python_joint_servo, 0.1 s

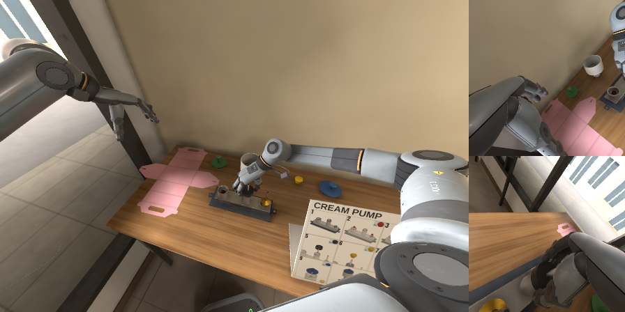R joints 51 71 -74 93 -59 50 103, 484 -163 944, -1 -1 -100, 1 100 -1, 51, tips 15 12 124, 26 78 125, 6 80 125, -14 43 56. L joints 62 70 -36 107 91 -74 6, 602 177 1235, 0 0 -100, -71 70 -1, 96, tips 17 13 122, 29 -106 123, 6 -107 125, -18 -107 121. Torso joints 743. Base. Camera 131 -19 1503, 71 -17 -69, -23 -97 0
right.servo_j([0.895, 1.243, -1.288, 1.627, -1.024, 0.879, 1.789])
right.gripper.move(0.051)
right.move_thumb(0.015, 0.012, 0.124)
right.move_index(0.026, 0.078, 0.125)
right.move_middle(0.006, 0.080, 0.125)
right.move_ring(-0.014, 0.043, 0.056)
left.servo_j([1.090, 1.213, -0.630, 1.872, 1.586, -1.297, 0.103])
left.gripper.move(0.096)
left.move_thumb(0.017, 0.013, 0.122)
left.move_index(0.029, -0.106, 0.123)
left.move_middle(0.006, -0.107, 0.125)
left.move_ring(-0.018, -0.107, 0.121)
torso.move(0.743)
base.move(0.000, 0.000, 0.000)

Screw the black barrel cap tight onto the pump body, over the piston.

right.servo_j([0.899, 1.230, -1.286, 1.610, -1.019, 0.908, 1.753])
right.gripper.move(0.054)
right.move_thumb(0.016, 0.011, 0.124)
right.move_index(0.026, 0.080, 0.125)
right.move_middle(0.006, 0.082, 0.125)
right.move_ring(-0.014, 0.043, 0.058)
